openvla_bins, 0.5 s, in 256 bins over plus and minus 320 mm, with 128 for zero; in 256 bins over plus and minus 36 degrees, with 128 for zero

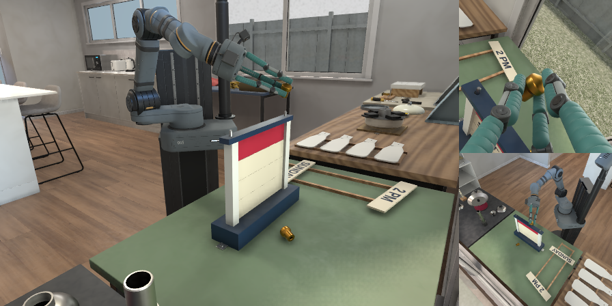R 151 -184 849, 91 41 5, 35 -70 -62, 27. Base. Camera 489, -2 -95 -32

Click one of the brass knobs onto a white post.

131 129 148 84 101 76 3 128 128 128
